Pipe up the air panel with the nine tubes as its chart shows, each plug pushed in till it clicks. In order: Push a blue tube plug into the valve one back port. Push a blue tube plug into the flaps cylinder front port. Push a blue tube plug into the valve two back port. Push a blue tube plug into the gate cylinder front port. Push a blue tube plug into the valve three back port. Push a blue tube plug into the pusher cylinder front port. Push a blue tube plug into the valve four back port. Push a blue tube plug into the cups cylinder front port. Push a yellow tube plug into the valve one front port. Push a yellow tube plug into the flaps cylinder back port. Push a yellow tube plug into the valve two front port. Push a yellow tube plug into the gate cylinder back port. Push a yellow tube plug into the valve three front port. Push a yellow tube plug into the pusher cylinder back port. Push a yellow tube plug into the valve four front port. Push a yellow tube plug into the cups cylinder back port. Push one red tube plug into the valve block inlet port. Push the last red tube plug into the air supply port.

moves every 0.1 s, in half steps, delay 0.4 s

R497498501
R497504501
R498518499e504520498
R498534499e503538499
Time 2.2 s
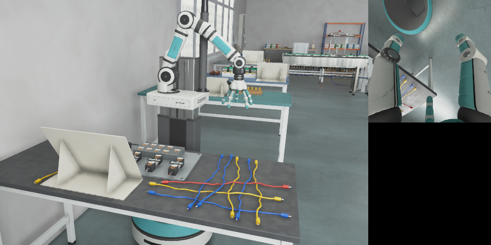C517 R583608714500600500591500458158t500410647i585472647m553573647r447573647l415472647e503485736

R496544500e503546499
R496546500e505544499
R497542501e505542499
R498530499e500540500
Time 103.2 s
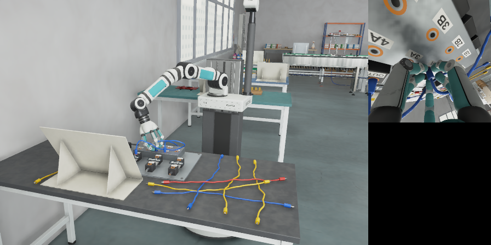C517 R463653642539589476576454454035t500477644i525492646m516521646r485521646l475492646e503559727

R498482503t500488504m499501501r499500501
R494478506m499500501r500499501
R484480512t500496501m498499500r501498500
R473484519t500506499m498499500r501498500
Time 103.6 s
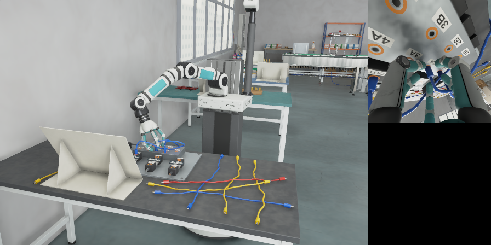C517 R463652642539589476576454454051t500472645i530490647m521529647r479529647l470491647e503558727

R464490525t500508498m498497499r501497499
R462492526t500508498m498497499r501497499
R469488521t500504499m499497500r502497500
R479486516m499498500
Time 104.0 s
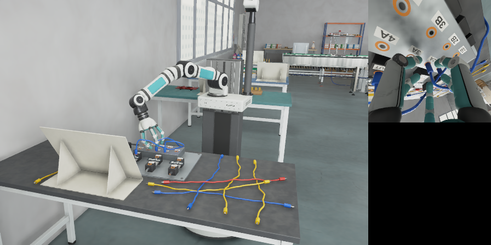C517 R461648643539589476576454454058t500460649i529490647m520529647r479529647l471491647e502557728

R490490508r501499500
R498496503
hold
hold
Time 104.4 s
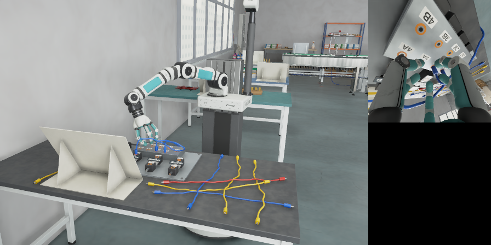C517 R453646648539589476576454454047t500469647i529490647m518526647r481525647l471491647e498559731

hold
hold
R497468505499500502500t500501500m499499500r501500500l501500500
R490434508498502503500t500502499i498501499m498497499r502498499l503501499
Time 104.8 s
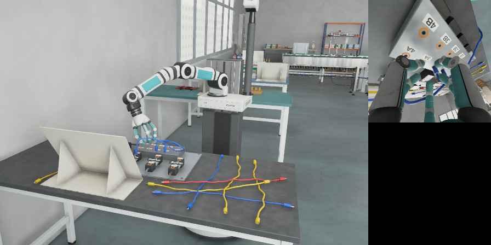C517 R452645649539589476576454454045t500469647i529490647m518525647r482524647l471491647e498560731

R485402514494504506500t500506498i492503497m495493497r505494497l508503497
R486392524493506508500t500501500i499500500m499499500r500499500l501500500
R493400552t500503499i496501498m497496498r502496498l504501498
R505426582503498499500t500498501i502499501m502502501r498502501l497499501
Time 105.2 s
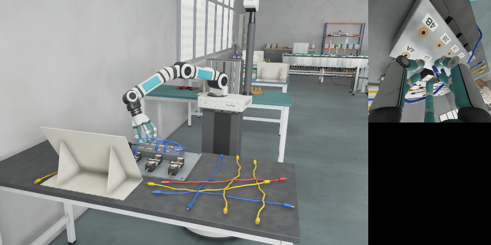C517 R451641649538589476577455454044t500470647i529490647m517525647r482524647l471491647e499555732

R520462609506494494500i502500501m502502501r499502501
R531492629506494490500
R538506641l499500501
R539508643
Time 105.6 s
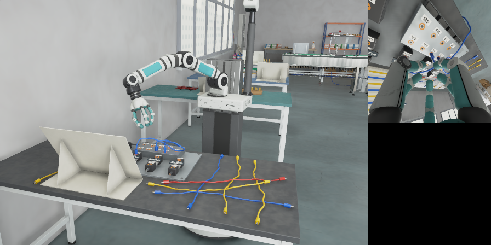C517 R449620657534590472577456453036t500473646i525492645m514520645r485521645l475492645e503536741

R541510644
R540520642
R534550624
R529586600
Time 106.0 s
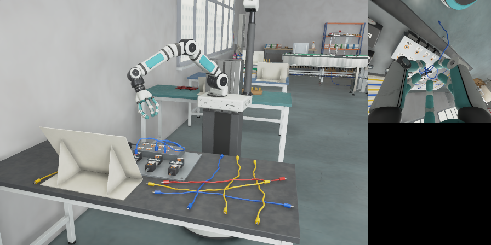C517 R455618685539589475576454454041t500472646i527492646m516523646r484523646l473491646e509519756

R524614570
R521630540501500498500
R525634517500504496500
R532632500497506494500
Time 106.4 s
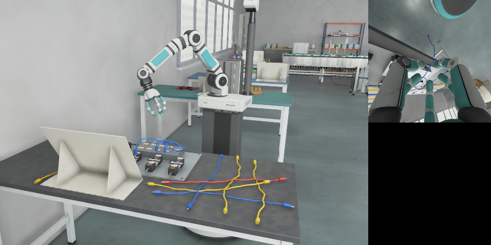C517 R463626714539589475576454454041t500472646i527492646m517523646r483523646l473491647e513512767

R541626489493508492500
R545620482492510490500
R546616481492510490500
R544612480493510489500
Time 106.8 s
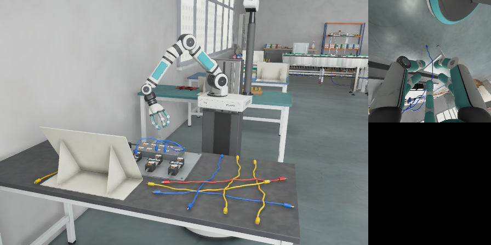C517 R469655721541587474574451453041t500472646i527492646m517523647r484523646l473491647e501523763

R536592482493508492500
R526566487496506495500
R513534494497502498500
hold
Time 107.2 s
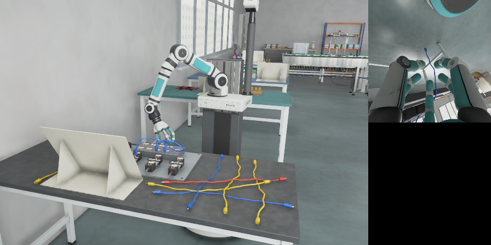C517 R477678717546582467567443452041t500472646i527492646m517523647r484523646l473491647e492537758

R502498501
hold
hold
hold
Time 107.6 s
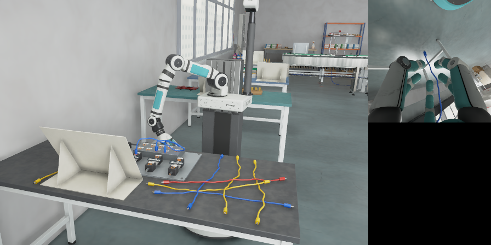C517 R483694714549579463562438452041t500472646i527492646m517523647r484523646l473491647e486550754

R509518484502502501500
R516542468504500500500
R523562453506500501500
R527570446505500503500
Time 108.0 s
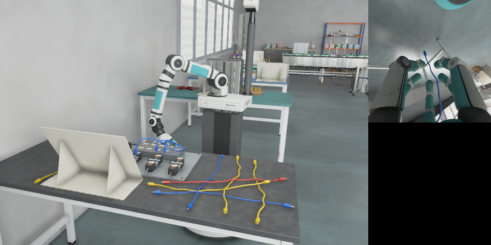C517 R483694714549579462562438452041t500472646i527492646m517523647r484523646l473491647e486550754

R531574444505500503500
R531572444505500503500
R537568445505500503500
R542560448503502502500
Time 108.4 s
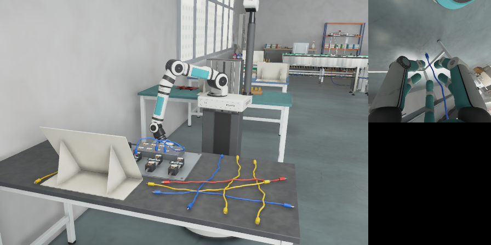C517 R488707704548580465563441449041t500472646i527492646m517523647r484523646l473491647e487561744

R543546458502502501500
R539530469
R522514483
hold
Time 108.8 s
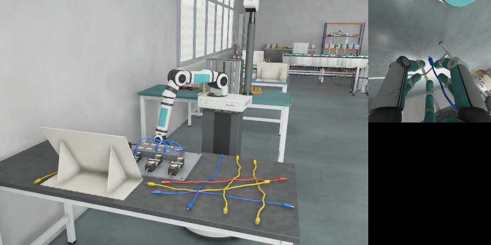C517 R495722692547582469563444447041t500472646i527492646m517523647r484523646l473491647e492575733

hold
hold
R501498503
R503500502
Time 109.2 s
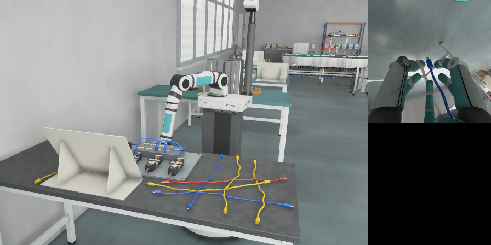C517 R501727687547583469563444447041t500472646i527492646m517523647r484523646l473491647e495578729

R505514503495500493500
R511528504491500488500
R516534500493500492500
R519532490
R514518492
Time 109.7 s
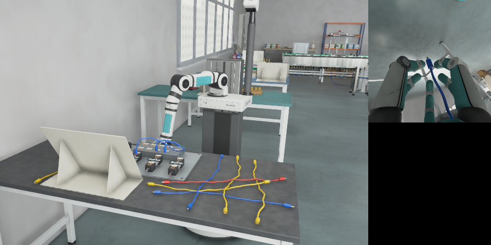C517 R501728687549581468562442447041t500472646i527492646m517523647r484523646l473491647e495581730

R505504499
hold
hold
R500496500
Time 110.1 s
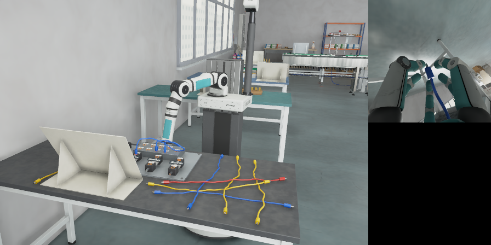C517 R505734686552578466560438449041t500472646i527492646m517523647r484523646l473491647e495588730

R498496499
hold
R499498502
hold
hold
